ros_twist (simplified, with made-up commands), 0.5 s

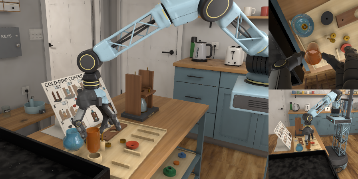R 636 567 939, 0 1 -100, -43 -90 0, 50, tips 0 -38 176, 30 107 171, 0 35 178, -30 102 173. Camera 105 1268 1358, 43 -86 -28, -89 -45 1

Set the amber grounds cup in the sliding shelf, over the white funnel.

twist: {linear: {x: 0.015, y: -0.089, z: 0.142}, angular: {x: 0.00, y: -0.01, z: 0.30}}
gripper: {position: 0.035}
thumb: {thumb_x: 0.000, thumb_y: 0.000, thumb_z: 0.000}
index: {index_x: 0.000, index_y: -0.003, index_z: 0.001}
middle: {middle_x: 0.000, middle_y: 0.000, middle_z: 0.000}
ring: {ring_x: 0.000, ring_y: -0.007, ring_z: 0.002}
